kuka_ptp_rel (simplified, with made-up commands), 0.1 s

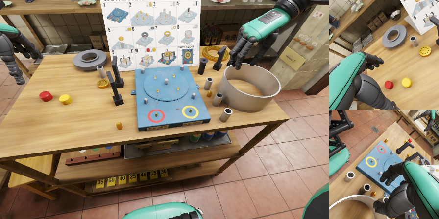R joints -33 121 35 82 151 -82 -90, 483 -329 178, -1 0 -100, -10 100 0, 43, tips 15 18 124, 24 76 125, 6 77 125, -10 40 66, -21 39 59. L joints 102 72 -80 112 72 -74 42, 540 291 182, 0 0 -100, -100 -1 0, 96, tips 15 12 123, 21 -106 124, 4 -106 125, -13 -107 122, -28 -104 102. Torso joints 217. Base. Head -10 42. Camera 149 -13 420, 61 -13 -78, -17 -99 3

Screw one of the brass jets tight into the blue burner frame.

R: PTP_REL {A1 -4.56, A2 3.97, A3 2.31, A4 -3.84, A5 0.37, A6 -3.05, A7 -6.44}
R: GRIP(46.0)
L: PTP_REL {A1 -0.03, A2 0.04, A3 -0.02, A4 -0.05, A5 0.03, A6 0.07, A7 -0.07}
